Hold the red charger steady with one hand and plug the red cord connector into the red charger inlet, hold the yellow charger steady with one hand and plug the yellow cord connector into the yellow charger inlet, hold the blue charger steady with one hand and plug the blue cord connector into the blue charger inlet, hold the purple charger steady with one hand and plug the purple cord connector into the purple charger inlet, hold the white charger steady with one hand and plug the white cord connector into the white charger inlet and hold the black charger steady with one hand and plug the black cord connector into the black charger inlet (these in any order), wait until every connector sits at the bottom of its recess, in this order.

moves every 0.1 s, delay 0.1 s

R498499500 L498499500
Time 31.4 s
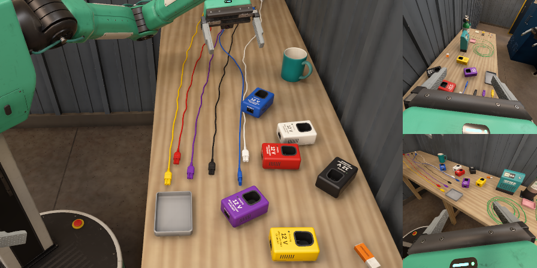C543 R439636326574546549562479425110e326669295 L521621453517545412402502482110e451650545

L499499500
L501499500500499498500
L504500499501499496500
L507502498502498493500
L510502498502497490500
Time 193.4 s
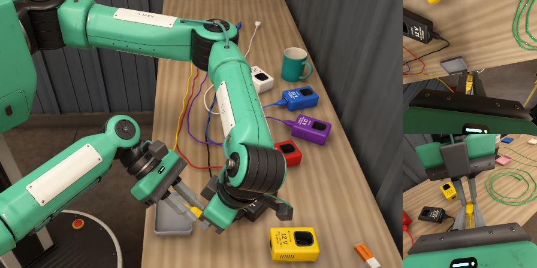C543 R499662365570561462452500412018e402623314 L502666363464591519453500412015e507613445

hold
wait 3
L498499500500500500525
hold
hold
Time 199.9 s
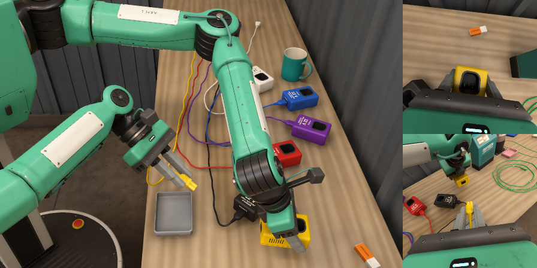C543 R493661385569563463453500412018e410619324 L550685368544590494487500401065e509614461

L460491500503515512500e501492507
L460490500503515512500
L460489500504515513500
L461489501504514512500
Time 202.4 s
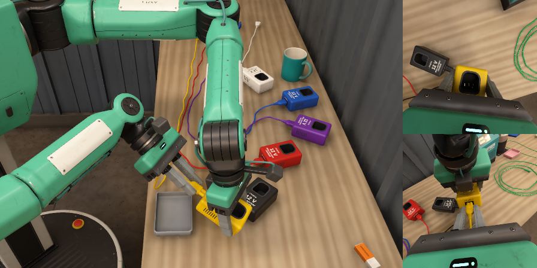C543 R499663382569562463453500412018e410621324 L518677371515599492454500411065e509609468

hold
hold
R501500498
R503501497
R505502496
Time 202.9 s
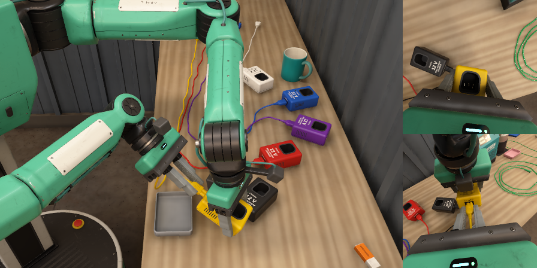C543 R499663382569562463453500412018e410621325 L518677371514599492453500412065e509609468

R506503495
R508504493
R509504492
R509504492
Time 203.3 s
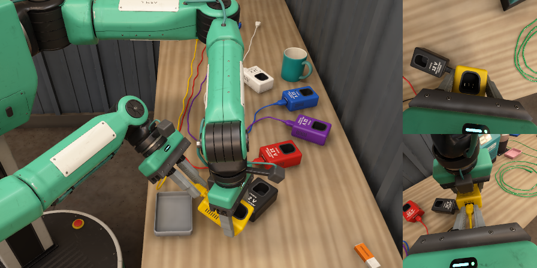C543 R501664381569563464453500412018e410622325 L519678371515599492453500412065e509610468

R507503494
hold
hold
R503501495
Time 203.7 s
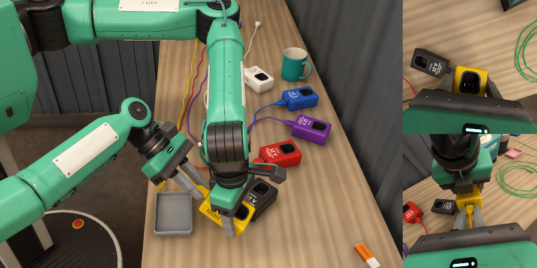C543 R502665381569563463453500412018e410622325 L520678371515599492453500412065e509610468

R501500496
R497498498
R494497500
R493496502
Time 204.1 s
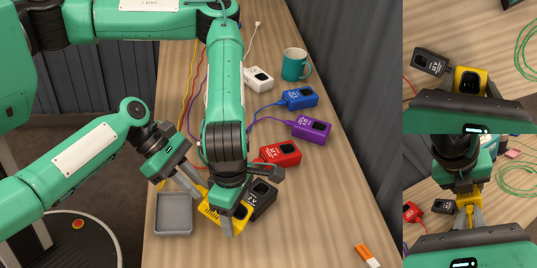C543 R501664381569562463453500412018e410622325 L519677371514599492453500412065e509609468

R493496503
hold
hold
R496498502500500501522
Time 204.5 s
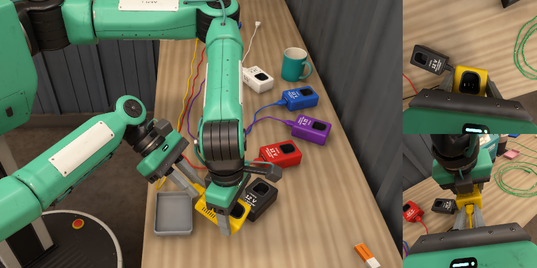C543 R500664381569562463453500412018e410621324 L517677371514599493453500412065e509609468

hold
hold
hold
hold
hold
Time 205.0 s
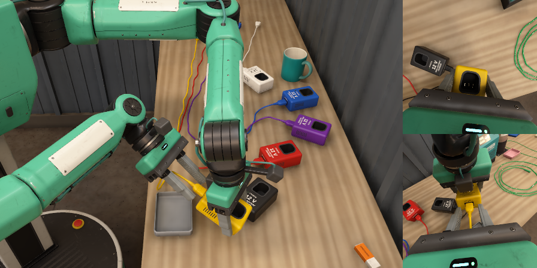C543 R499663382569563463453500412040e410621325 L518677371514599492453500412065e509609468

R497494501 L504500497
R496488501 L511503493499500499500
R495481501 L522507487497500495500
R495477502 L532508480496500491500
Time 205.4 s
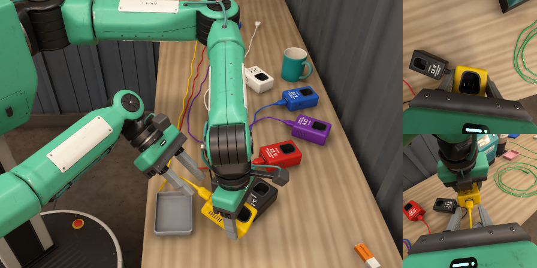C543 R498659382569563463453500412040e410619324 L524679368517598490453500412065e509611465

R495479502 L541508475494500487500
R496486501500499499500 L545508473492500485500
R497493501 L544509473491500484500e498510483
R498497500 L540511475492500484500e498509480
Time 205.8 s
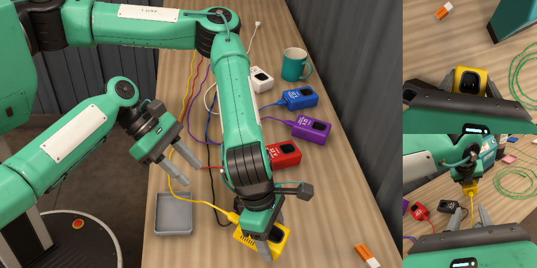C543 R497653383569562464454500411040e410616324 L543684357536591481453500412065e509614458

Re501497501 L531517481493501487500
L519522488495501492500
L508524494498500496500
L501523499
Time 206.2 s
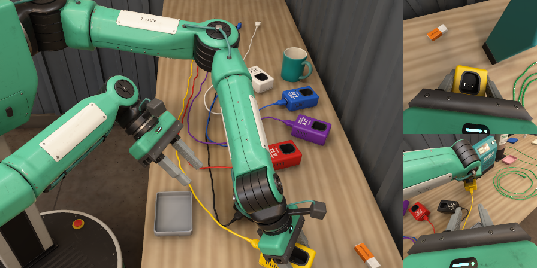C543 R497653383569562464454500411040e410615324 L553694351547584475453500412065e508620452

L498516500
L498507500
hold
L499499501500500500525
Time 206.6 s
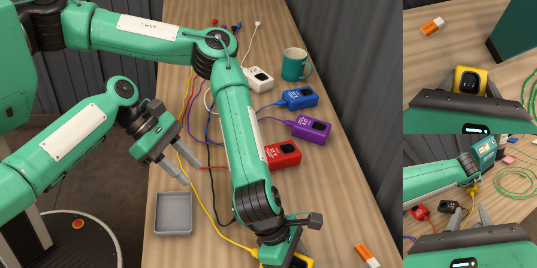C543 R497653383569562464454500411040e410615324 L553699351548584475453500412065e507622451

hold
hold
L498499500
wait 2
R493499499 L495492502
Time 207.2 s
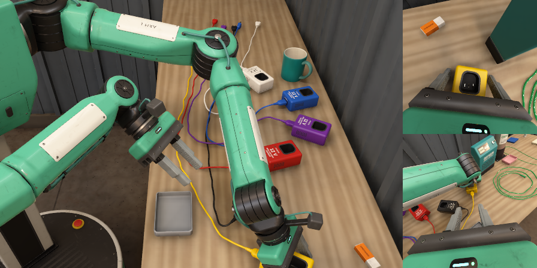C543 R497653383569562464454500411040e410615324 L553699351548584475453500412090e507622451

R486498497 L490484505
R475498495 L485473508
R468499493 L480466511
R465499492 L479462514
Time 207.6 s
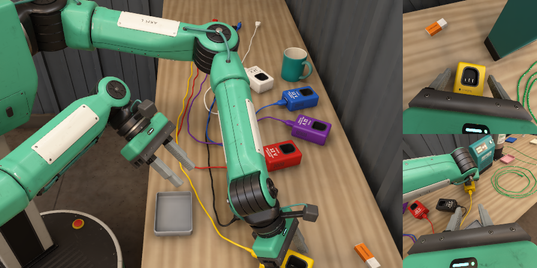C543 R490653381570562464454500411040e407615318 L548691353548584475453500412090e508618457

R466499492 L480463516500500500500
R474499494e491497488 L481463520e502482522
R483499496e495492493 L482464522e501481523
R490499498e498495498 L483465523
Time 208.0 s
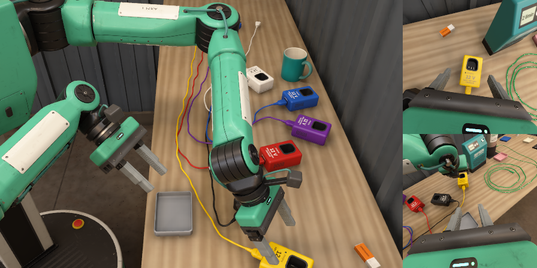C543 R478652378570562464454500411040e403614312 L540675361548584474453500412090e509610468

Re499499499 L484466522
L488474516
R499500500 L491483511
L495490505
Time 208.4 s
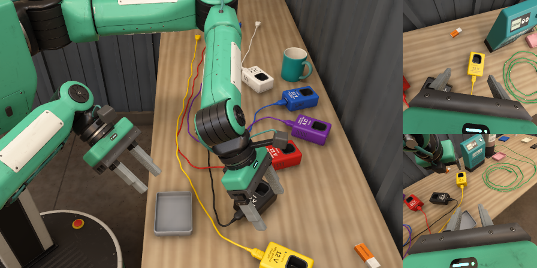C543 R476653378569562464454500411040e402613312 L535663369548584474453500412090e508605476

hold
hold
hold
hold
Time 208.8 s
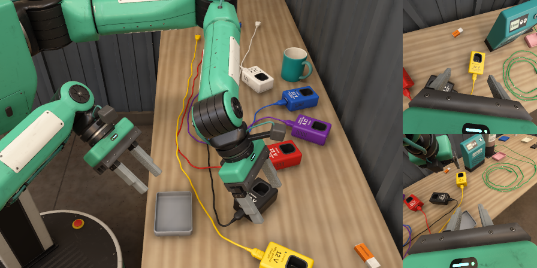C543 R476653378569562464454500411040e402613312 L534661370548584475453500412090e508605477

hold
hold
hold
hold
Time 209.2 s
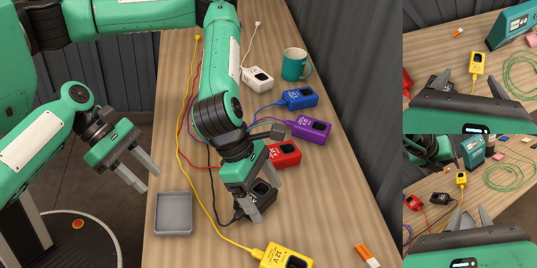C543 R476653378569562464454500411040e402613312 L534661370548584475453500412090e508605477

hold
hold
hold
hold
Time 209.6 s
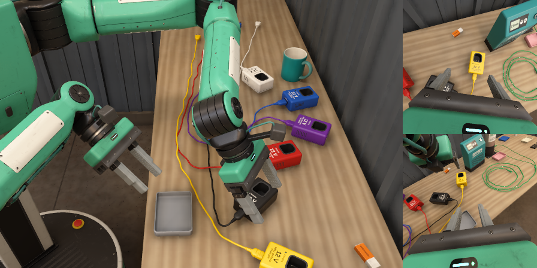C543 R476653378569562464454500411040e402613312 L534661370548584475453500412090e508605477

hold
hold
hold
hold
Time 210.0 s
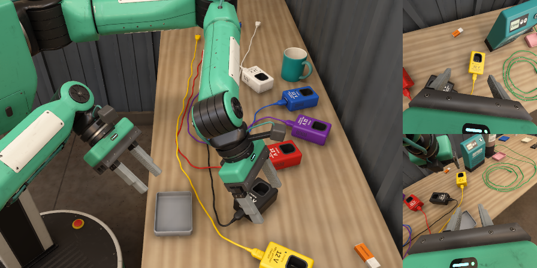C543 R476653378569562464454500411040e402613312 L534661370548584475453500412090e508605477

done
